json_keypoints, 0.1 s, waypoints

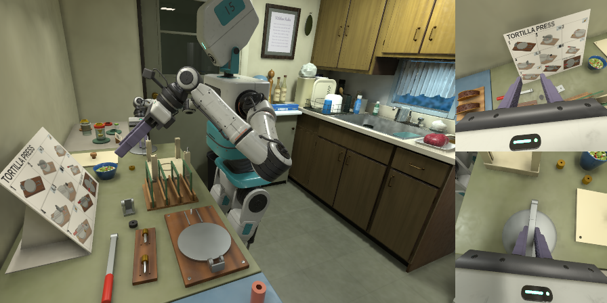R 414 -395 877, 1 50 -86, 100 -1 1, 18. L 515 328 1144, 69 -13 -71, -19 -98 0, 50. Base. Camera 509 1012 1398, -38 -85 -37, -92 39 5
{"right": {"points": [412.8, -454.8, 980.6, 395.2, -394.3, 876.7, 433.0, -394.8, 876.9]}, "left": {"points": [431.9, 343.4, 1228.7, 508.5, 293.2, 1143.6, 521.6, 361.9, 1143.6]}, "base": [0.0, 0.0, 0.000]}

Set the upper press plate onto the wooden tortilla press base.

{"right": {"points": [415.4, -452.3, 1002.6, 406.0, -392.0, 898.7, 426.2, -392.1, 898.8]}, "left": {"points": [431.7, 342.9, 1228.0, 508.3, 292.6, 1143.0, 521.5, 361.3, 1143.0]}, "base": [-0.1, 0.0, 0.000]}
